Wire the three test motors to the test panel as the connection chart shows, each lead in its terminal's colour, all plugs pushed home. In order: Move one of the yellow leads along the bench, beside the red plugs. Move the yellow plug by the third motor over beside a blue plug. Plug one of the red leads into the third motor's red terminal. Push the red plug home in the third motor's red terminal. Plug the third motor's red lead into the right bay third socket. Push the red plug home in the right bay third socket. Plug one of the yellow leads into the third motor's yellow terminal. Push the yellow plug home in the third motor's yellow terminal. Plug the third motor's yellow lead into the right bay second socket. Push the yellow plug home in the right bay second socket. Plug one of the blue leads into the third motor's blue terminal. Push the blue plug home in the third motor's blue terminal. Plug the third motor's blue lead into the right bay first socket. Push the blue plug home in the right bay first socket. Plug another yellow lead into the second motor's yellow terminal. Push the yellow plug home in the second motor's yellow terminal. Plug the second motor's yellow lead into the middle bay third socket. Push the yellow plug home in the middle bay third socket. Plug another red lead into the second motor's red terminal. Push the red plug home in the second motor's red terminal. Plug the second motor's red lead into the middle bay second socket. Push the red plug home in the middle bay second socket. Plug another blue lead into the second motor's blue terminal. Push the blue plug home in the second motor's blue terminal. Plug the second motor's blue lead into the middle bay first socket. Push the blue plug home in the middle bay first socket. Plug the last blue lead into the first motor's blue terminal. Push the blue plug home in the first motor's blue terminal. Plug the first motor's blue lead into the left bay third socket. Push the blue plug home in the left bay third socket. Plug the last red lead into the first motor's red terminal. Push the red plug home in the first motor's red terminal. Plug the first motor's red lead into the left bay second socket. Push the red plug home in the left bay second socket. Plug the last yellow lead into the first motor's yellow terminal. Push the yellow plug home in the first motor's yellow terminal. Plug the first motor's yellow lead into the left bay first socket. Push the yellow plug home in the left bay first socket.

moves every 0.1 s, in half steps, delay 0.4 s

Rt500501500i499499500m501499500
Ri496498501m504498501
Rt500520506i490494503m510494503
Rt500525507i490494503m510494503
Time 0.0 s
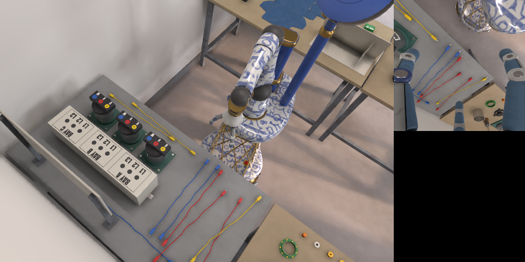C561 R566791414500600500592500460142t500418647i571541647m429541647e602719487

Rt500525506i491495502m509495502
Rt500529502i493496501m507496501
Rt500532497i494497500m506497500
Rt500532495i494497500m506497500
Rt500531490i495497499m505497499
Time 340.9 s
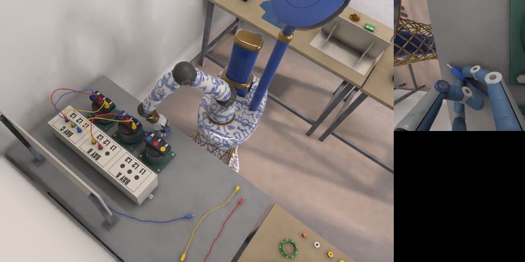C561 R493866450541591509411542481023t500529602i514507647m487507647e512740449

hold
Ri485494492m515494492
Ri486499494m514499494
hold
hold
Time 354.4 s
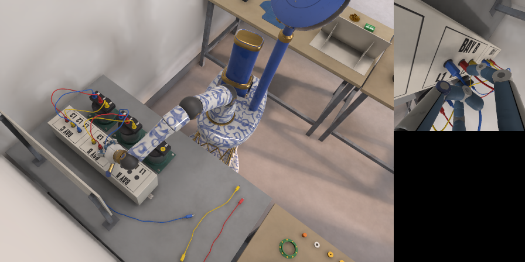C561 R427826397445568548448427544034t500528602i521511645m479511645e520755417

Rt500500501
R502498498
R514486489t500501502
R527470475498500498500t500501502
R540448467495500495500
R545436463492500490500
R554444455486496483500
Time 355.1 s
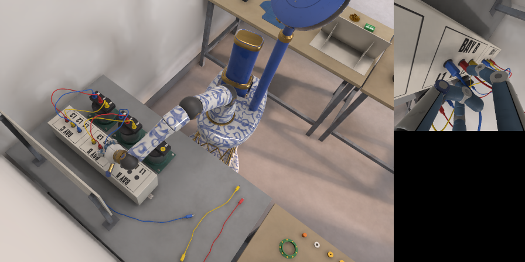C561 R427826397445568548448427544033t500528600i520511647m480512646e520755417

R563460445483490477500e511470522
R570480439482486473500
R572494439482482473500
R574504436481480471500
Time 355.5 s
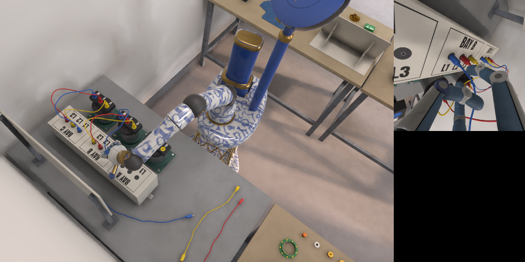C561 R436815389448573544444432547034t500529602i520511647m480512646e525749418

R576508438481480471500
R577514440483480471500
R575518440485480471500
R575524442485482471500
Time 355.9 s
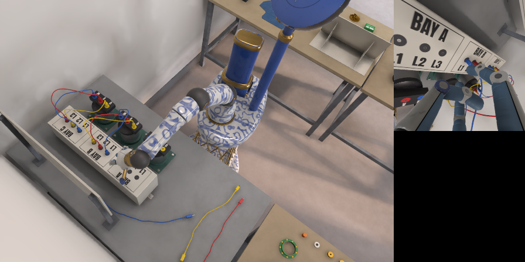C561 R449812378457585530430447548034t500529602i520511647m480512646e527745421

R574530445487482468500
R574534447487480468500
R574540447489480468500
R575544450489480468500
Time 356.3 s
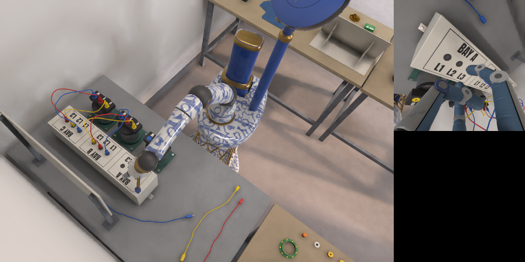C561 R467815363474596513414471541034t500529602i520511647m480512646e528743422

R575546450491480467500
R576546454493480467500e474536483
R576550454493480467500
R575552459493480467500
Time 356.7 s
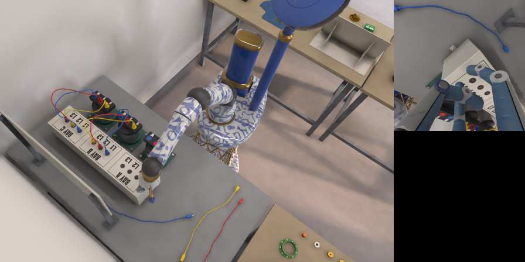C561 R482821353491600503405490531034t500529602i520511647m480512646e527746420

R577554460495480466500
R576558463497480468500
R570562466497482470500
R560568476499486476500
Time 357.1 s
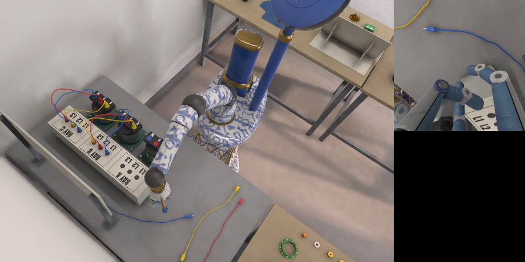C561 R498830343514599498402514517034t500529602i520511647m480512646e522752416

R546570486498492484500
R529564493
R516552498
R506528499
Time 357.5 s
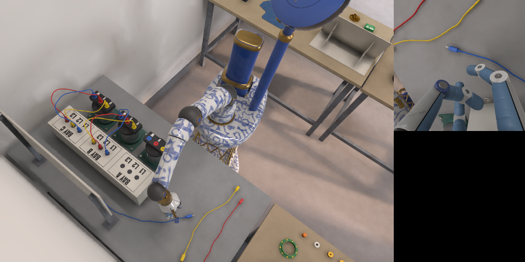C561 R516844334538593500407538501034t500529602i520511647m480512646e519768408

R502510500
hold
hold
R511510502500498500500
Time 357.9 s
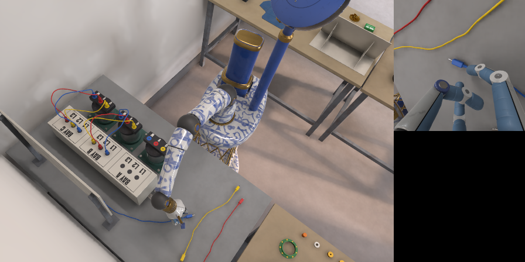C561 R522856333542591501409542499034t500529602i520511647m480512646e519773405

R521522503
R523528503500498500500
R519528504
R513528501
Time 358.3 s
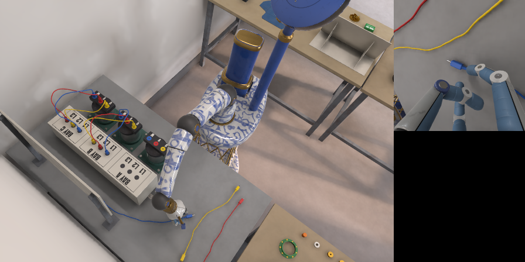C561 R522857333542591501409542499034t500529602i520511647m480512646e519773405

R509524502
R504512501
hold
hold
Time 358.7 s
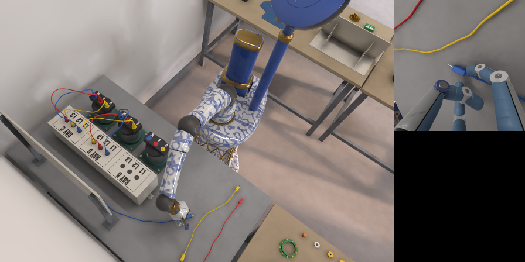C561 R526863333542591501409542498034t500529602i520511647m480512646e520774405

Ri499501500m499500501
Ri492497501m507495501
Ri485492493m510494496
Ri485492492m509495499
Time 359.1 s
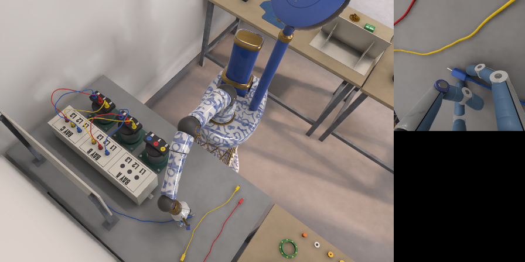C561 R527865333542591501409542498033t500529602i520511647m481512646e520774404

Ri491495499m515492492
R500500500i486493491m516494491
Ri485494490m516495491
Ri483494489m512499494
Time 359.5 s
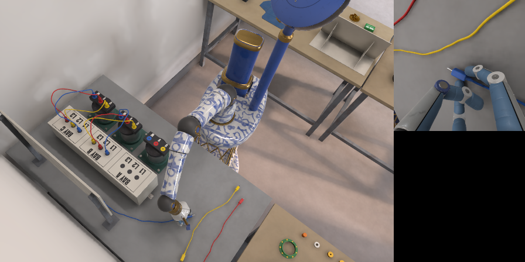C561 R527865333542591501409542498026t500529602i514509646m485508647e520774404

Rt500499499i484497491m512502495
Rt500499498i485498493m513502495
Rm514502495
hold
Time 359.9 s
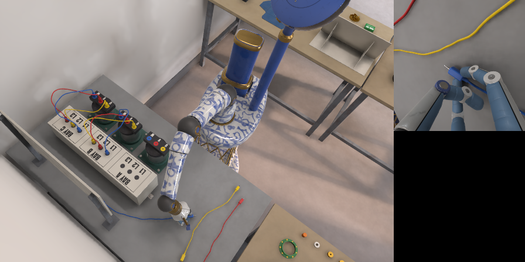C561 R527865333542591501409542498020t500529603i512503644m487502644e520774404

hold
R508474498498494502500
R520444498499488504500
R538422496500480508500e528458504
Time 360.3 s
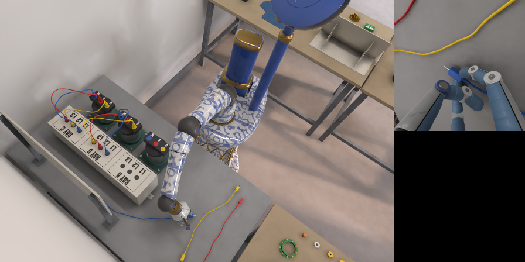C561 R527865333542591501409542498019t500528601i511503643m486503645e520774404

R556416494500474510500
R572420492498468511500
R582428492498466509500
R588434492498464509500
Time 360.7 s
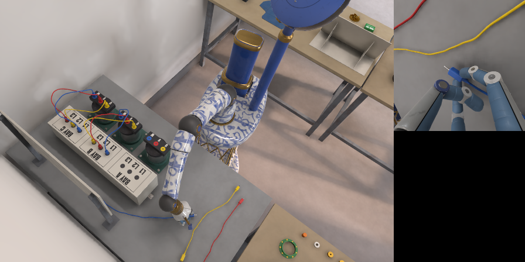C561 R529860333541591502409541494019t500528600i511503643m486503645e521771405

R590438492498462509500
R591438494498462509500
R589440496497462507500
R584442502497462507500
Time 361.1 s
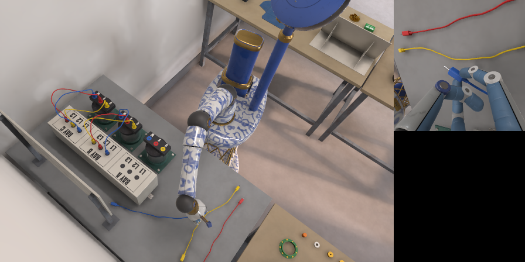C561 R543843332532594509410534473019t500528600i511503643m486503645e531761404

R577442507495462505500
R571444515495462505500
R563446523497462505500
R554450531497462503500
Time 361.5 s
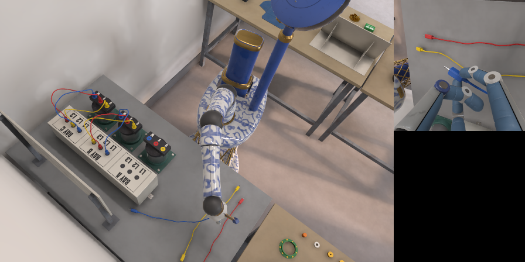C561 R562830331523596514419527449019t500528600i511503643m486503645e543756402

R546454541498462502500
R538456551498462502500
R530458559498462500500e499456541
R519460567498462500500
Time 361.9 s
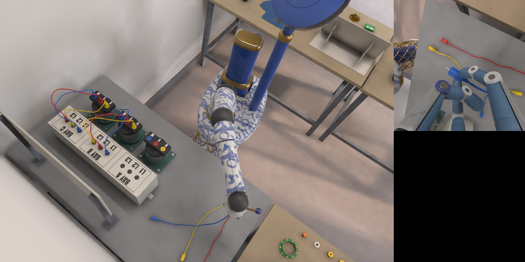C561 R577819334515598516435522427019t500528601i511503643m486503645e552751404

R510460574500462500500
R504462581500462500500
R495464587498462500500
R480464593496464501500
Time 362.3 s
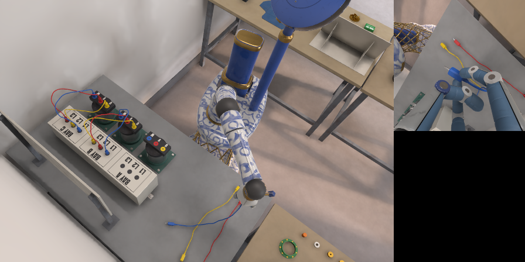C561 R585808346508598517461519410019t500528600i511503643m486503645e555739414

R468464597496464501500
R454466596494466499500
R445470594490470500500
R434474589487474499500
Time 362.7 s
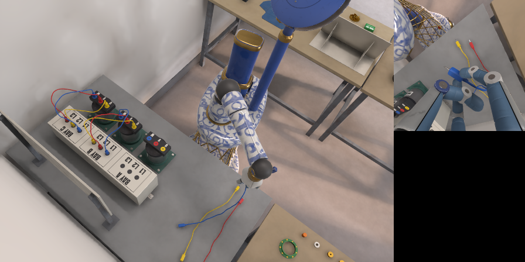C561 R585801363502599516487516402019t500528601i511503643m486503645e555727432

R427476584485478497500
R419480576485482497500
R419482567485486497500
R431486550487490497500
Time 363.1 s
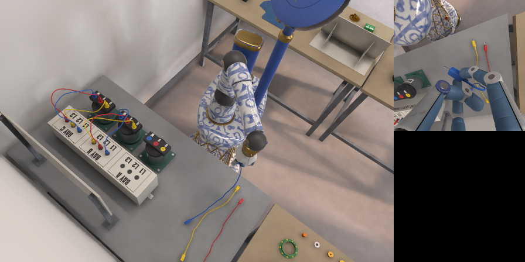C561 R575794383499600508511508401019t500528600i511503643m486503645e567718461

R449490536489494498500
R471496519
R489498507
hold
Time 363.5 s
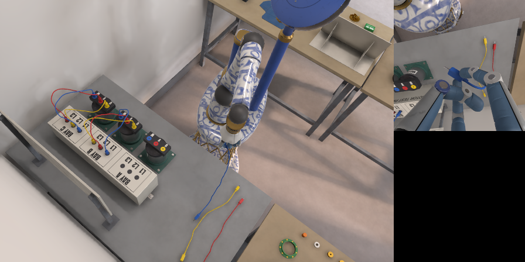C561 R561791396501600497523497403019t500528600i511503643m486503645e580719476

hold
hold
hold
hold
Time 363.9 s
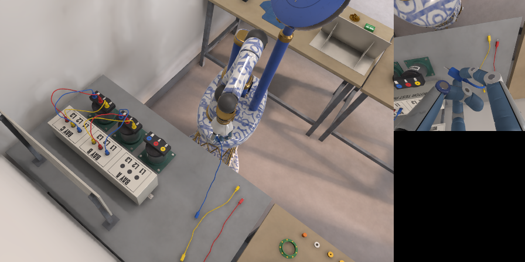C561 R554790401502600492525492404019t500528601i511503643m486503645e584720481

R475508508491500498500
R448518514483502496500
R425524521474504494500
R413528526468506493500
